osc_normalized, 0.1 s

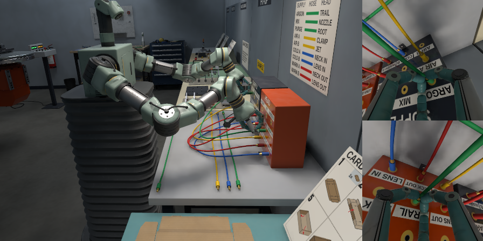R 683 -218 101, 56 7 -83, 7 99 14, 3, tips 0 -15 134, 2 3 132, -6 7 132. L 680 118 166, 52 -8 -85, 1 100 -9, 2, tips 0 14 133, 2 -3 132, -8 -7 132. Camera 464 -1283 553, -8 93 -35, 100 7 -5

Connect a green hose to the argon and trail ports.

[0.001, 0.000, 0.000, 0.000, 0.000, 0.000, 0.96, 0.000, -0.039, 0.035, 0.044, 0.029, 0.057, -0.041, 0.025, 0.050, 0.001, 0.000, 0.000, 0.000, 0.000, 0.000, 0.97, 0.000, 0.042, 0.030, 0.051, -0.030, 0.056, -0.041, -0.024, 0.044]
